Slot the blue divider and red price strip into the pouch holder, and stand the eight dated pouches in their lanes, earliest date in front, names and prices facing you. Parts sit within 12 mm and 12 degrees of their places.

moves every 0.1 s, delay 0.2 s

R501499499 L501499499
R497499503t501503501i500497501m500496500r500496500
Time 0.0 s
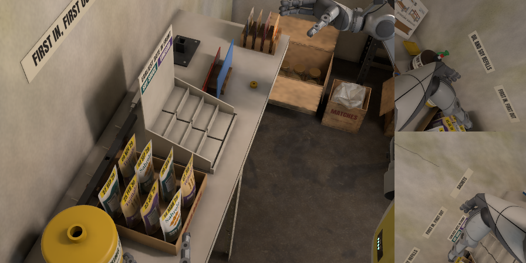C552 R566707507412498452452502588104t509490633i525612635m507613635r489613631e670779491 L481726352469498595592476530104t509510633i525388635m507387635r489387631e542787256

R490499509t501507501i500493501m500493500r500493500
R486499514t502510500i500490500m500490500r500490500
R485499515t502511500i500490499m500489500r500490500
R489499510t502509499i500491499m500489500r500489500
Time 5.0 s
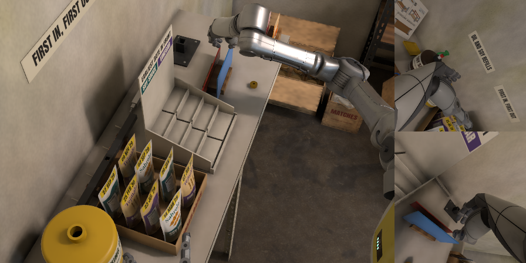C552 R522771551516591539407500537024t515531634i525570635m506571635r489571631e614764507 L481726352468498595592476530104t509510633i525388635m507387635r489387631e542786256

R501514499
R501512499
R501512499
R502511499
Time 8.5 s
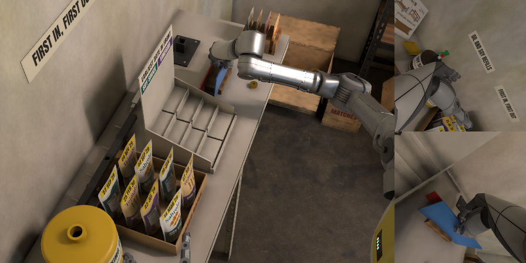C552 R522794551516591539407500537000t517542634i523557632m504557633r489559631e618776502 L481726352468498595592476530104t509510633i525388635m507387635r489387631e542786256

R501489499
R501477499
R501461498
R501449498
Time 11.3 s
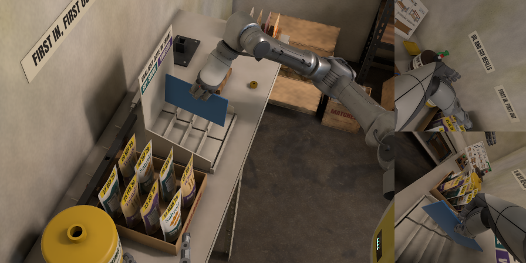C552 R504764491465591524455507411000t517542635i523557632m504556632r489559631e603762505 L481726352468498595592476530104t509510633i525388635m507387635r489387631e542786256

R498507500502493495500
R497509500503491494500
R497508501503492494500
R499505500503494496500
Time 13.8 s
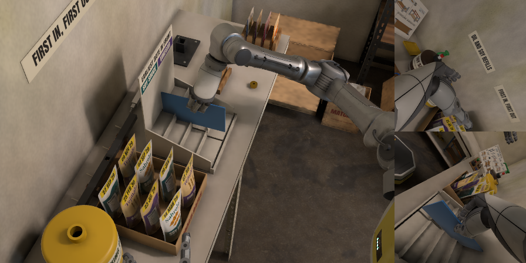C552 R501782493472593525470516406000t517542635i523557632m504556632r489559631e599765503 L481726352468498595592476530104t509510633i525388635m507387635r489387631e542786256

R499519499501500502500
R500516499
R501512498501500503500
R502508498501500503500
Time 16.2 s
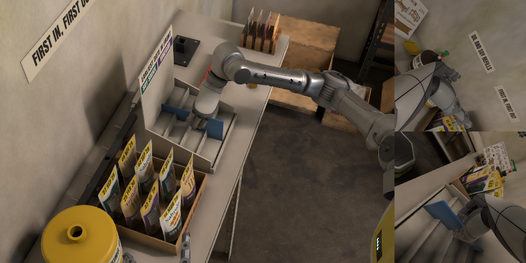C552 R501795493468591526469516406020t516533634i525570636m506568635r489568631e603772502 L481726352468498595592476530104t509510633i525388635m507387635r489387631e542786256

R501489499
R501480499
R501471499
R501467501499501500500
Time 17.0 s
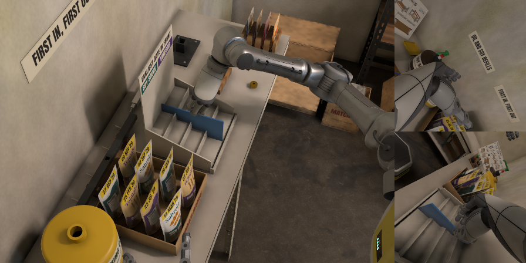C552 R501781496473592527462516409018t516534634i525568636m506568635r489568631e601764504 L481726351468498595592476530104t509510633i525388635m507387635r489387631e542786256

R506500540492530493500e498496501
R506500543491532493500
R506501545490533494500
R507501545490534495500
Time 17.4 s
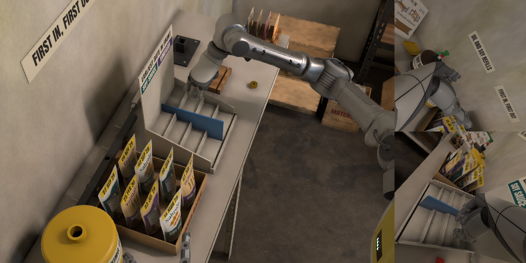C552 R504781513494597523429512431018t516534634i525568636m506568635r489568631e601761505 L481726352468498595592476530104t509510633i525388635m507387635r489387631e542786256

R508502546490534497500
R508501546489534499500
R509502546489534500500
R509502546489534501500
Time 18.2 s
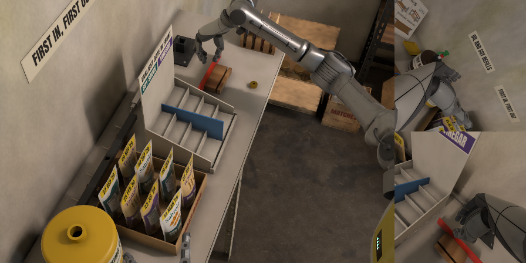C552 R511783552501599484402504519018t516534634i525568636m506568635r489568631e601758506 L481726352468498595592476530104t509510633i525388635m507387635r489387631e542786256

R508506535494511506500
R506511525496505504500
R504520514498502502500
R502528506
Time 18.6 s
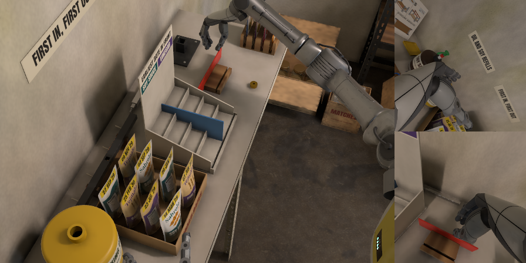C552 R513787567490596474407500536018t516534634i525568636m506568635r489568631e596753506 L481726352468498595592476530104t509510633i525388635m507387635r489387631e542786256

R501527501501500501500
R501520499
R502510498500500500500
R502502498
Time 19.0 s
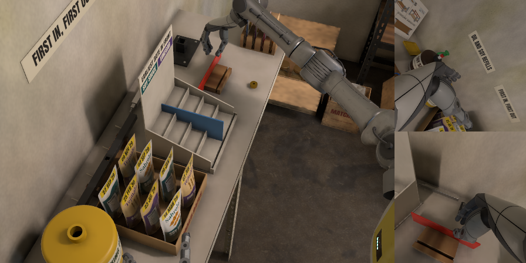C552 R513798569489596473407500537018t516534634i525568636m506568635r489568631e593756504 L481726352468498595592476530104t509510633i525388635m507387635r489387631e542786256

hold
hold
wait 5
R502504497
R502511496
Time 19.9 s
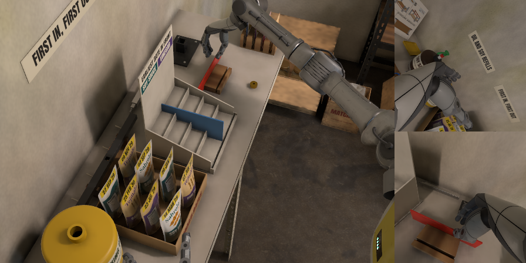C552 R513799569489596473407500537018t516534634i525568636m506568635r489568631e593756504 L481726352468498595592476530104t509510633i525388635m507387635r489387631e542786256

R501514497
R501514498
R501514498
R501512497
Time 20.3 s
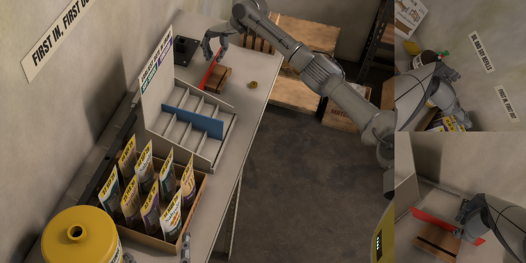C552 R514804569489596473407500537018t516534634i525568636m506568635r489568631e592758503 L481726352468498595592476530104t509510633i525388635m507387635r489387631e542786256

R501506498
hold
hold
R502498498501500500500
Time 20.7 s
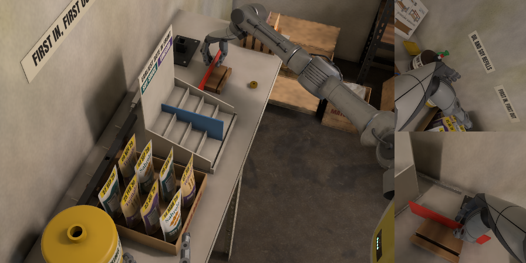C552 R514809569489596472407500537018t516534634i525568636m506568635r489568631e591759502 L481726352468498595592476530104t509510633i525388635m507387635r489387631e542786256

R502498498
hold
Rt501507500i500494500m500494501r500494500
Rt502513499i499488496m500492498r500495501
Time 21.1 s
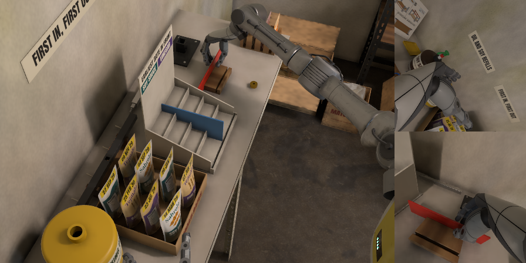C552 R514809569489596473407500537018t516534634i525568636m506568635r489568631e592759503 L481726352468498595592476530104t509510633i525388635m507387635r489387631e542786256

Ri499488496m500491497r500494500
Ri499489496m500491496r500495500
Rt501508498i499489495
Rt502512496m499492497
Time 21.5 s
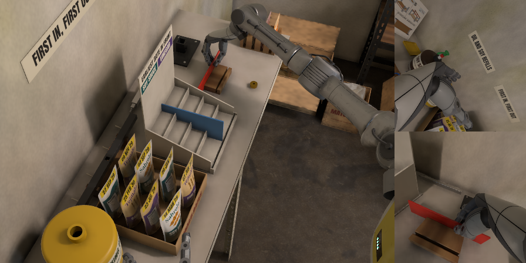C552 R514809569489596473407500537001t517542634i524559633m506560634r489563632e592760503 L481726352468498595592476530104t509510633i525388635m507387635r489387631e542786256

Rt503516494i498489495m499491496
Rt504519493i497489495m499491495
Rt504522491m500490494
Rt505525490
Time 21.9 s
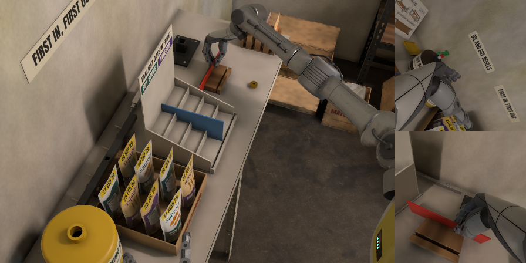C552 R514809569489596473407500537000t517541635i525556633m506557633r489560632e592760503 L481726352468498595592476530104t509510633i525388635m507387635r489387631e542786256

hold
hold
R501490498
R502480497
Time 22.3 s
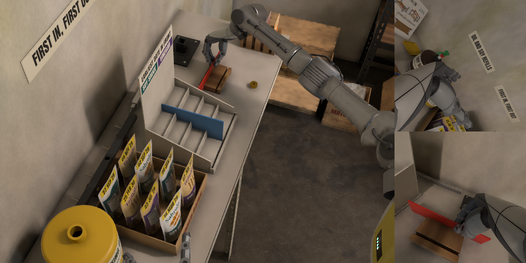C552 R514809569489596473407500537000t517542634i524556633m507557633r489560632e592759503 L481726352468498595592476530104t509510633i525388635m507387635r489387631e542786256

R506469496502499499500
R513462493506497498500
R527464486513493496500
R541470479519488495500
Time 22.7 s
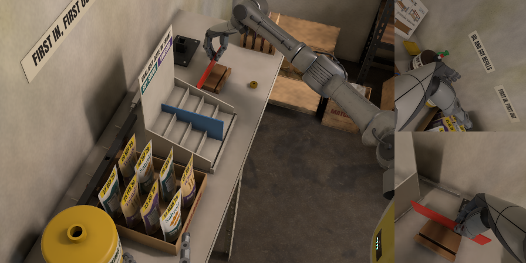C552 R516797568491597477406500535000t517542634i524557633m507556633r489560632e599759505 L481726352469498595592476530104t509510633i525388635m507387635r489387631e542786256

R550475474523486495500
R554476472525484495500
R556476470527482495500
R556477470526482497500
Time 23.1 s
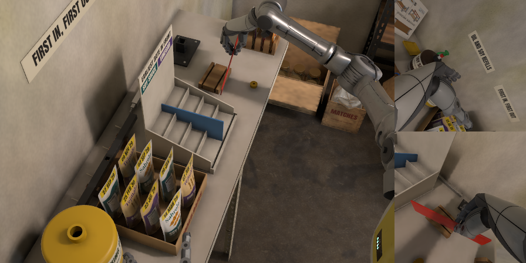C552 R536786560500599511401498516000t517542634i524557633m507556632r489559632e632763508 L481726352469498595592476530104t509510633i525388635m507387635r489387631e542786256

R549478469521478497500
R539477469514472495500
R525479470506469492500
R514481472501468490500
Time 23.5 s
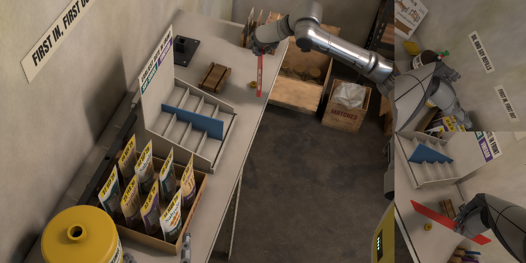C552 R556776548494591542402502482000t517542634i524557633m507556633r489559632e657764503 L482726351469498595592476530104t509510633i525388635m507387635r489387631e542786256

R506482473499468488500
R502483474498469486500
R500484475499470486500
R498485475500470486500
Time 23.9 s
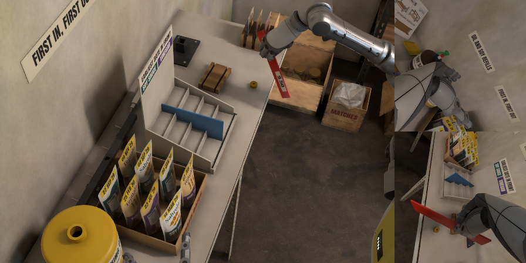C552 R560769536490591540422518440000t517542634i524557633m507556633r489559632e656753506 L481726352468498595592476530104t509510633i525388635m507387635r489387631e542786256

R498485475502469486500
R497485476503469486500
R498490476503469487500
R500495476502469489500
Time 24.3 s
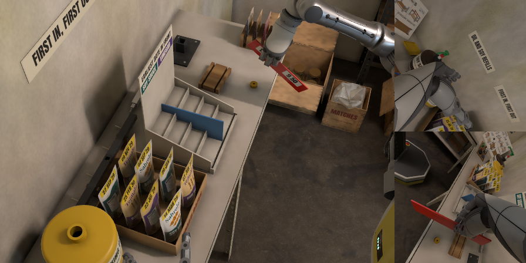C552 R559763526492592539461533414000t517542634i524557633m507556632r489559632e648738510 L481726352468498595592476530104t509510633i525388635m507387635r489387631e542786256

R502500477500468490500e483470502
R502504478499469490500e487459499
R502508478497469489500e485455497
R503512478497469488500
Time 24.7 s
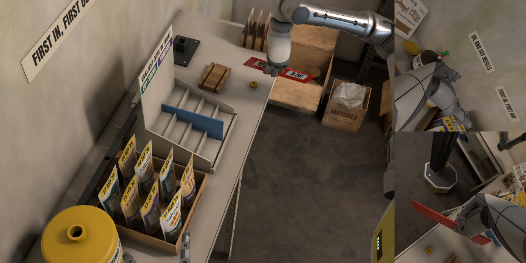C552 R559763516488592537510538408000t517542634i524557633m507556632r489559632e641725511 L481726352468498595592476530104t509510633i525388635m507387635r489387631e542786256

R503513480497471489500
R504512483497475489500e469419476
R505512483498477489500e459416467
R504515479499475488500e451442469
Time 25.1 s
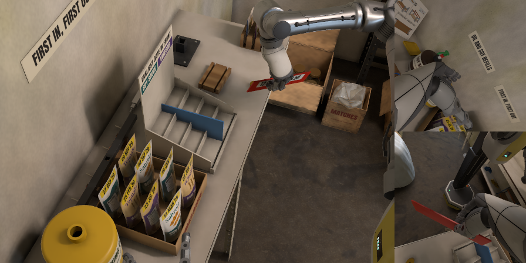C552 R559770508491596528554528421000t517542634i524557633m507556632r489559632e631700506 L481726352468498595592476530104t509510633i525388635m507387635r489387631e542786256

R503518477500472487500e449465474
R503519478501472487500e452478477
R504517481502476489500e460487481
R504514486502482492500
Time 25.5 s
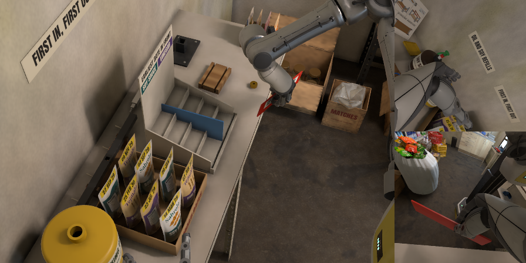C552 R561778499499596527585515449000t517542634i524557633m507556632r489559632e611681494 L481726352468498595592476530104t509510633i525388635m507387635r489387631e542786256

R503511490502488496500
R502505495501495498500
R501500498
hold
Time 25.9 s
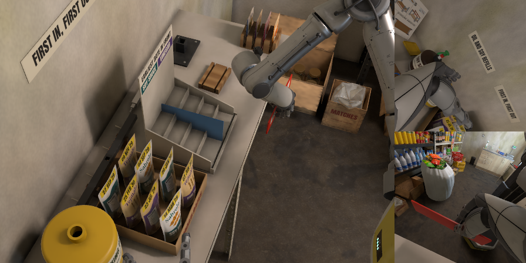C552 R562783495502595530594508467000t517542634i524557633m507556632r489559632e602680490 L481726351468498595592476530104t509510633i525388635m507387635r489387631e542786256

R501499499500500501500
hold
hold
hold
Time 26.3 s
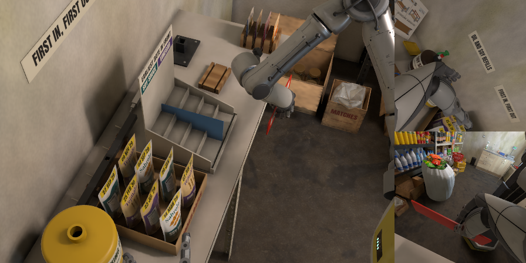C552 R562783495502596529594508467000t517542634i524557633m507556632r489559632e602680490 L481726352468498595592476530104t509510633i525388635m507387635r489387631e542786256

hold
R501498500
hold
R501499500
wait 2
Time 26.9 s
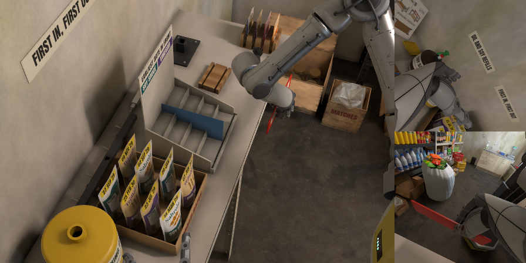C552 R562783495502596529594508467000t517542634i524557633m507556632r489559632e602680490 L481726352468498595592476530104t509510633i525388635m507387635r489387631e542786256

hold
R501497499 L501498499
R501494499e496495498 L501494499e500496501
R501489499e495490498 L501490499e500491501
R501485499e495485498 L502485499e500486500
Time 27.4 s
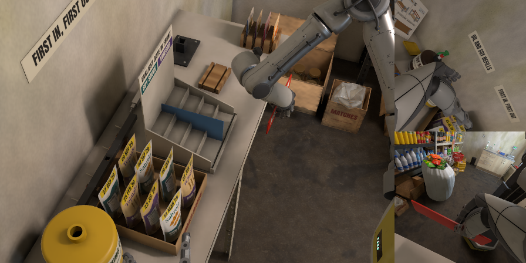C552 R562782495502596529594508467000t517542634i524557633m507556632r489559632e602679490 L481725352468498595592476530104t509510633i525388635m507387635r489387631e542786256

R501481499e496482498 L502481499e500482500
R501476499e497479499 L501477499e499479500
R501473499e499478499 L501474499e498477501
R502473499e499478499 L501473498e497476501
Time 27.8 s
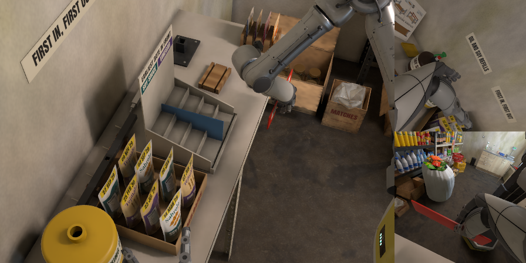C552 R561774495502596529594508467000t517542634i524557633m507556632r489559632e602671490 L481717352468498595592476530104t509510633i525388635m507387635r489387631e541778256

R502476499e497479498 L501476499e499478500
R501477499e497479498 L501478499e500479500
R501479499e495480498 L501480499e501481500
R501479499e496480499 L502479498e501480500
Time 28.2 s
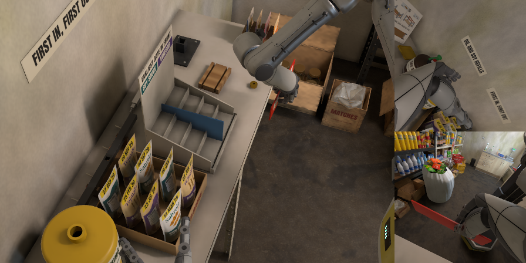C552 R562764495502596529594508467000t517542634i524557633m507556632r489559632e603662490 L481707352468498595592476530104t509510633i525388635m507387635r489387631e541768256

R501478499e496479499 L502478499e500480500
R501477499e497479498 L501477499e499479501
R502478498e497480498 L501479499e500480501
R502479498e496480499 L501480498e501481500
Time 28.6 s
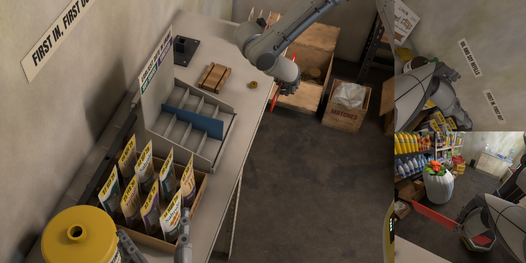C552 R561755495502596529594508467000t517542634i524557633m507556632r489559632e603653490 L481697352469498595592476530104t509510633i525388635m507387635r489387631e541758257

R501478499e496479498 L501479498e501480500
R501479499e495479498 L501479499e500480500
R501478499e496480498 L501479499e500480500
R501479499e496480499 L502480499e500481500
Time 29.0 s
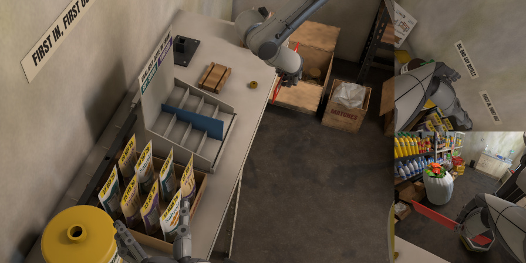C552 R562746495502596529594508467000t517542634i524557633m507556632r489559632e603644490 L481689352468498595592476530104t509510633i525388635m507387635r489387631e541750256

R501479499e496480499 L502479499e500480500
R502479499e496480499 L501479499e500480501
R502478499e496479498 L501479498e500480501
R501479499e495480498 L501480498e501481500
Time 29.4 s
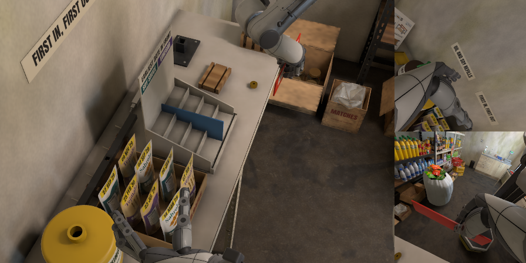C552 R562737495502596529594508467000t517542634i524557633m507556632r489559632e603635490 L481680352468498595592476530104t509510633i525388635m507387635r489387631e541741256

R501478499e496480499 L502478499e500479500
R501477499e496479499 L501477499e500479501
R502477499e496478498 L501477499e500479501
R502478499e495479498 L502479498e501480500
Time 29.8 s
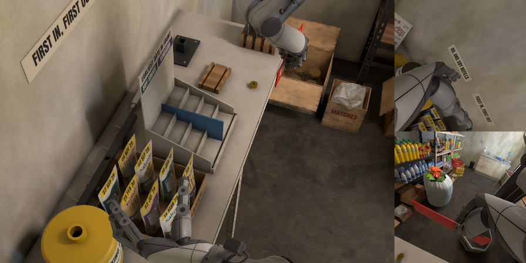C552 R561728495502596529594508467000t517542634i524557633m507556632r489559632e603626490 L481671352468498595592476530104t509510633i525388635m507387635r489387631e541732256

R501481498e494480498 L502481498e502481500
R501485498e492482498 L501485498e504485500
R501489499e493487498 L501490499e502490500
R501493499 L501495499e500495500
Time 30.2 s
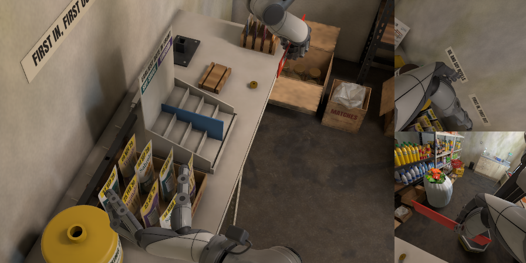C552 R562720495502596529594508467000t517542634i524557633m507556632r489559632e602617490 L481663352468498595592476530104t509510633i525388635m507387635r489387631e542724256

hold
hold
hold
hold
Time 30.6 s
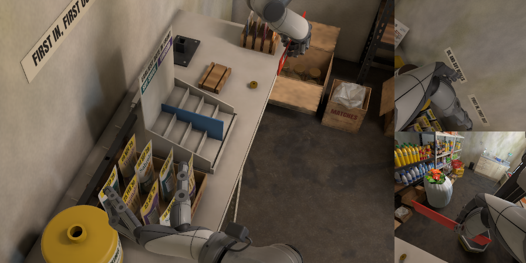C552 R561719495502596529594508467000t517542634i524557633m507556632r489559632e602616489 L481662352468498595592476530104t509510633i525388635m507387635r489387631e542722256

B504502498
B512508492
B522515484
B532521478
B541525473
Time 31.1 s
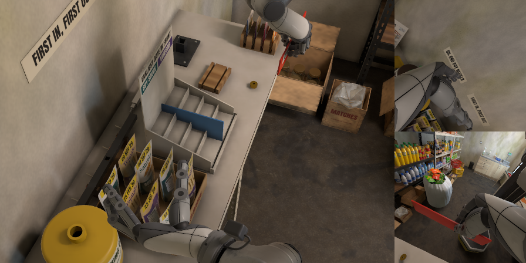C552 R562719495502596529593509465000t517542634i524557633m507556632r489559632e600616487 L479661353470498595593476529104t509510633i525388635m507387635r489387631e534722256

B546528469
B549530466
B550531466
B548530467
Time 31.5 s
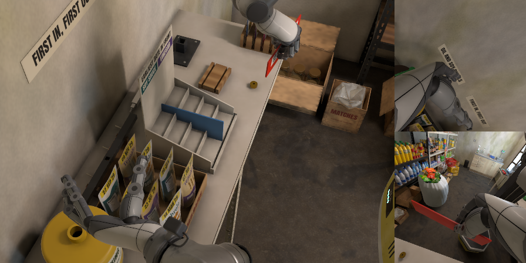C552 R552719492505595529590508457000t517542634i524557633m507556632r489559632e591616481 L458662357478498598595475521104t509510633i525388635m507387635r489387631e505722257

B542526471
B535522476
B527517482
B517511488
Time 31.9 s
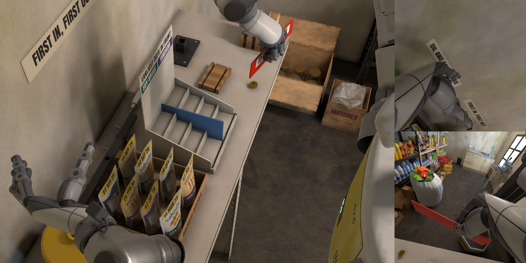C552 R544719490508595529586508449000t517542634i524557633m507556632r489559632e583616477 L438662365488498599596475511104t509510633i525388635m507387635r489387631e477722260

hold
hold
R506499501500500501500 B500500500
R509497503501501503500
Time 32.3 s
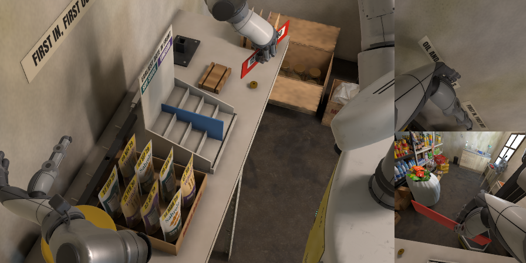C552 R542719489509595528584508447000t517542634i524557633m507556632r489559632e582616475 L431662367491498600597475509104t509510633i525388635m507387635r489387631e470722261

R512495505502501505500
R514494506503501506500
R518493506503501505500
R519493505502501505500e546531514
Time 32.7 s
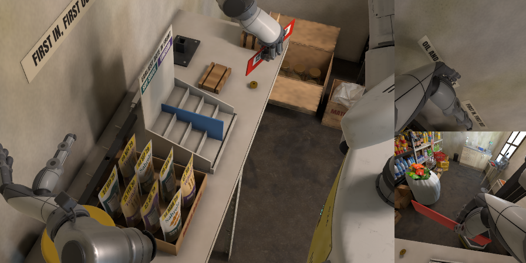C552 R546718492503595530583514446000t517542634i524557633m507556632r489559632e594619478 L432662368491498600597476509104t509510633i525388635m507387635r489387631e470722261

R520494505502501506500e557563521
R519497506502502507500e558593521
R523502507502504508500
R531504509502506508500e546566493
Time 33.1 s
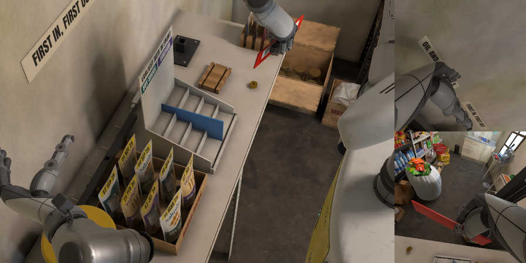C552 R553716494495594532581523445000t517542634i524557633m507556632r489559632e618648487 L432662368491498600597476508104t509510633i525388635m507387635r489387631e470722261

R525513503498509507500e533530489
R516527496492511504500e518500492
R508537494488511502500e504481497
R504541493486511502500e495483501
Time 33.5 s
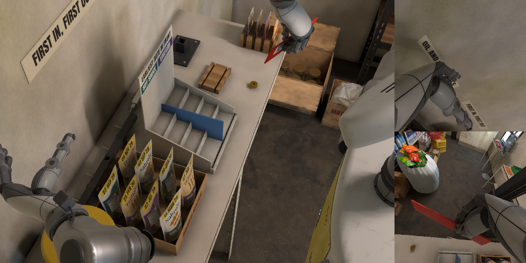C552 R562721497487594531571531436000t517542634i524557633m507556632r489559632e633666484 L432661368491498600597476509104t509510633i525388635m507387635r489387631e470722261

R503542493485511503500e495496502
R504542492485510504500
R499541490488506503500
R492539488491501500500e481521510
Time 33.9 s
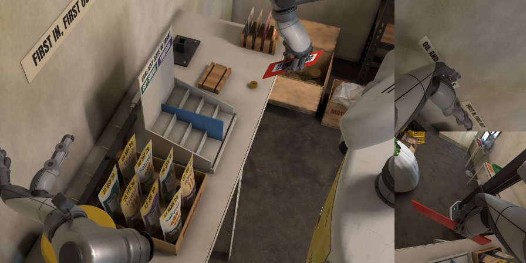C552 R564740494488598512558517420000t517542634i524557633m507556632r489559632e632664484 L432662368490498600597475509104t509510633i525388635m507387635r489387631e470722261

R482535486497495497500e474536511 Le501499500
R472531485502489495500
R467527485505485493500
R466523486507485493500
